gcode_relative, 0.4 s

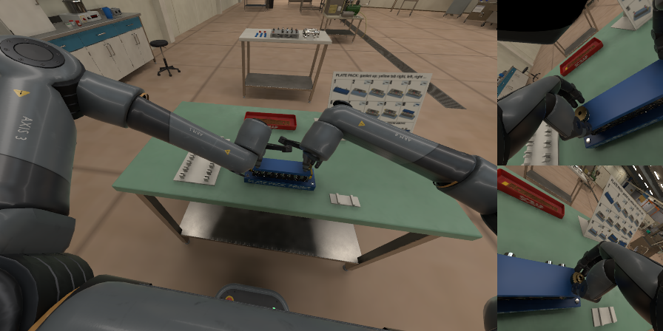R 546 -141 98, 3 0 -100, 90 -44 3, 23, tips 15 28 123, 25 66 125, 6 68 126, -14 59 121. L 548 39 98, 2 1 -100, -100 -9 -2, 43, tips 17 -17 123, 26 -76 125, 6 -76 124, -15 -76 121. Base. Camera 128 11 541, 65 9 -75, 14 -99 0

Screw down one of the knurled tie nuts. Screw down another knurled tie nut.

T1 G91 G1 X0.0 Y0.0 Z0.0 A0.0 B0.0 C0.0 S29.3
T1 M100 (thumb) -1.1 -11.6 2.4
T1 M100 (index) 0.7 8.9 1.7
T1 M100 (middle) 0.0 6.9 1.2
T1 M100 (ring) -0.4 5.7 0.0
